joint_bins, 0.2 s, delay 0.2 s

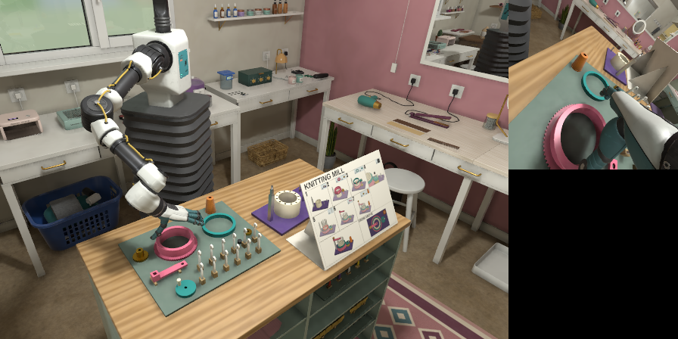R joints -24 73 74 124 -55 -90, 261 -548 866, 0 0 -100, 65 76 0, 96, tips 15 -36 106, 21 130 107, 4 130 108, -13 131 105, -30 122 87. Torso joints 446. Base. Camera 749 -1390 1672, -22 84 -51, 96 26 2

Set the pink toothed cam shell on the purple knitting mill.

128 128 128 128 128 128 255 128 128 128 128 128 128 128 128 128 128 128 128 128 128 128 128 128 128 128
